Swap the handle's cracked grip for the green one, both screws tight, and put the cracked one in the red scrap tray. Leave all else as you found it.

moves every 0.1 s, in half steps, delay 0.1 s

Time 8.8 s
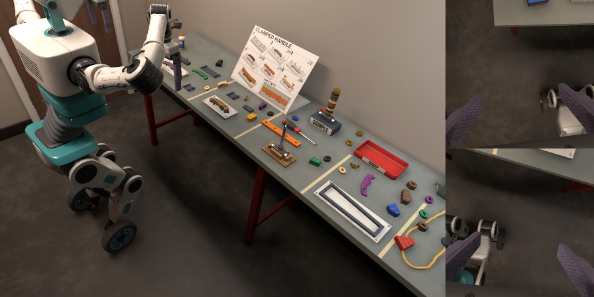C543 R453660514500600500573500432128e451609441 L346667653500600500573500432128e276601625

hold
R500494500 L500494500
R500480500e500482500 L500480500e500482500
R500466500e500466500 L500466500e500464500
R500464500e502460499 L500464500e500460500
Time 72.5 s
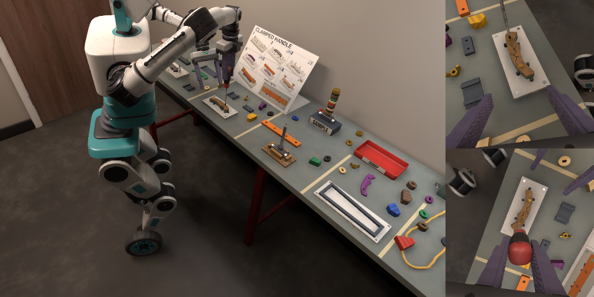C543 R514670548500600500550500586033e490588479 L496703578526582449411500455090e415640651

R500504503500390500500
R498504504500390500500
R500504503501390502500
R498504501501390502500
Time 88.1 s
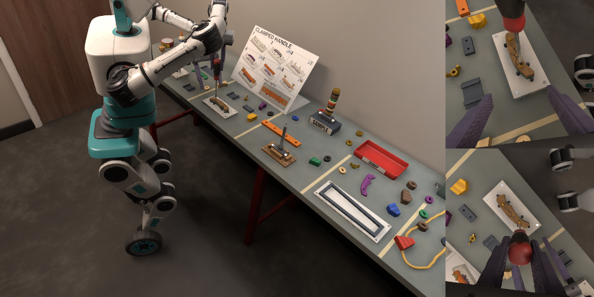C543 R502669563500600500404500527033e494600488 L497703578526582449411500455090e415639651

R503500497500608500500
R503498497500610500500
R502498499500610500500
R502500499500608500500
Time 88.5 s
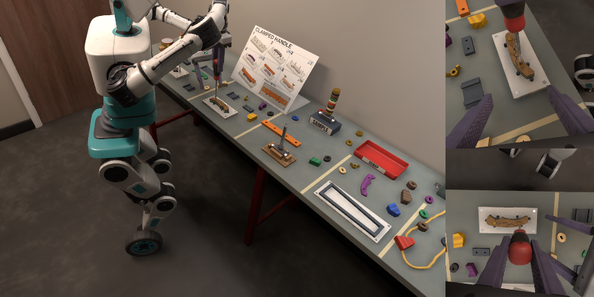C543 R503669562500600500465499594033e491595488 L497703578526582449411500455090e415639651

R500500497497608500500e480474507
R500500497498608501500
R499498498500608500500
R499500496500608500500
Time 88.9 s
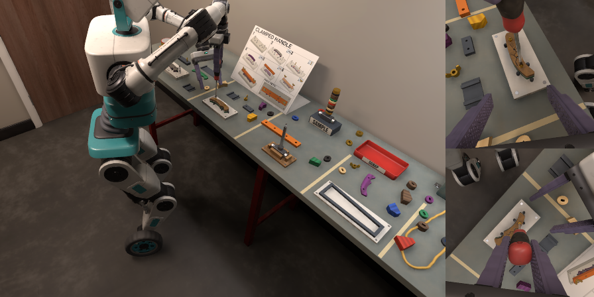C543 R503669562500600500545500589033e487590489 L496703578526582449411500455090e415639651

R499500496499606498500
R497500497499594498500
R497498500500574500500
R500498500500542500500
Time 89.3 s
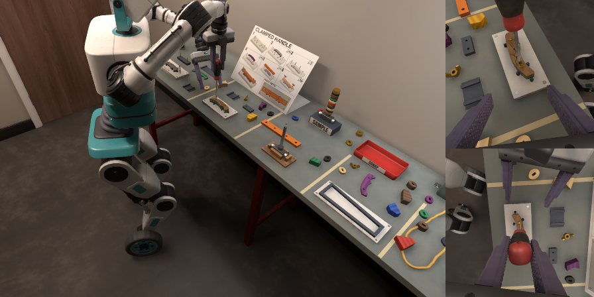C543 R503669561500600500591500541033e484586490 L497703578526582449411500455090e415639651

R500500500500514500500
R500500500
hold
hold
hold
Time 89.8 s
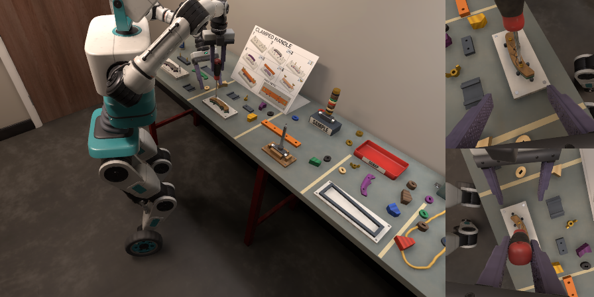C543 R503669561500600500597500523033e482585491 L497703578526582449411500455090e415639651

R500504500
R500508500
R500510500
R500508500500496500500
R500506500500466500500
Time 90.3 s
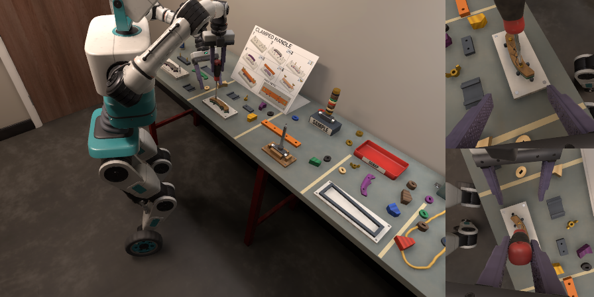C543 R503671561500600500597500523033e483586491 L497703578526582449411500455090e415639651

R501504502500430500500
R501504502500406500500
R501504502500396500500
R501504502501392502500
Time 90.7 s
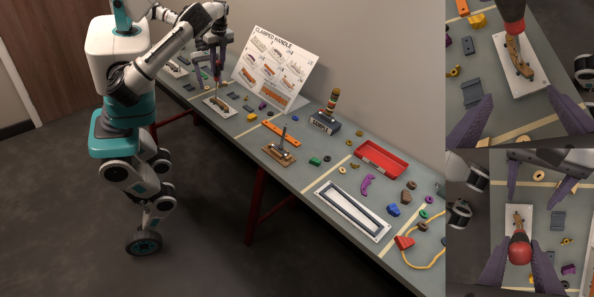C543 R503671561500600500577500563033e486588490 L496703578526582449411500455090e415639651

R503504503501390502500
R503504503500390500500e516522497
R500504503500390500500
R500504503500390500500
